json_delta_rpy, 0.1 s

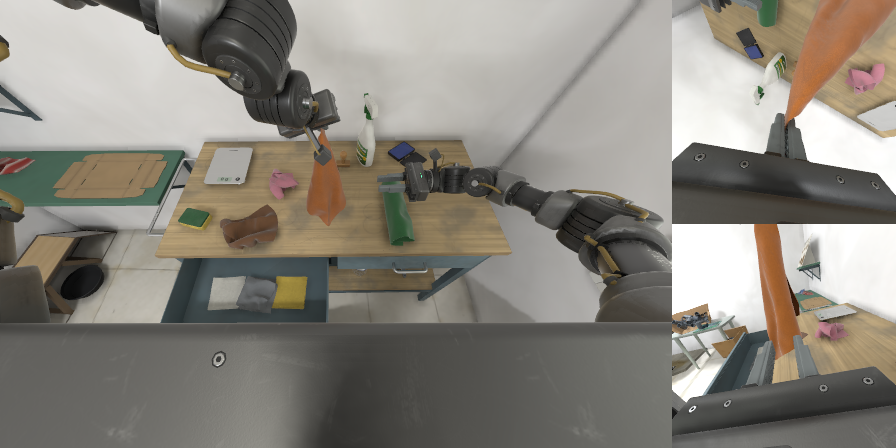R 559 -136 1071, -1 100 -7, 100 1 0, 27. L 574 31 1252, 69 -23 -69, -3 94 -34, 2. Base. Head 0 59. Camera 118 0 1572, 52 0 -86, 0 -100 0

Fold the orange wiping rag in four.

{"left": {"position": {"x": -2.2, "y": 1.5, "z": 0.5}, "rotation": {"roll": -2.2, "pitch": 2.8, "yaw": -0.4}, "grip": 0.00}}
